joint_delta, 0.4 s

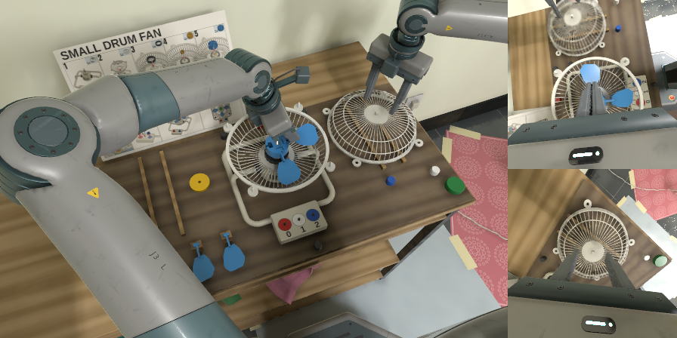R joints 100 41 -100 95 -83 86 113, 644 -246 125, 0 0 -100, -87 -50 0, 64. L joints 117 26 -121 103 121 -45 -30, 599 19 161, 3 -41 -91, -100 1 -4, 3. Torso joints 637. Base. Camera 150 250 849, 49 -15 -86, -33 -94 -2

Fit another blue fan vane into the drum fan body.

L494500497501492507502497 B500500500
